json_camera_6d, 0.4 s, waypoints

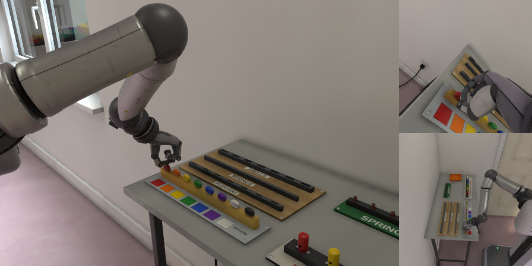R -79 83 989, 7 92 39, 82 -27 50, 0, tips 14 33 89, 17 42 90, 6 37 57, -9 35 50. Base. Camera 1265, -5 -93 -38
{"arm": {"position": [-0.079, 0.083, 0.989], "rotation": [-0.568, -0.288, 0.771, 0.820, -0.273, 0.502], "gripper": 0.000, "thumb": [0.014, 0.033, 0.089], "index": [0.017, 0.042, 0.090], "middle": [0.006, 0.037, 0.057], "ring": [-0.009, 0.035, 0.050]}, "base": [0.000, 0.000, 0.000]}

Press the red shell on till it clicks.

{"arm": {"position": [-0.072, 0.054, 0.967], "rotation": [-0.569, -0.287, 0.771, 0.818, -0.298, 0.493], "gripper": 0.006, "thumb": [0.014, 0.022, 0.090], "index": [0.014, 0.057, 0.091], "middle": [0.006, 0.037, 0.062], "ring": [-0.009, 0.034, 0.055]}, "base": [0.000, 0.000, 0.000]}
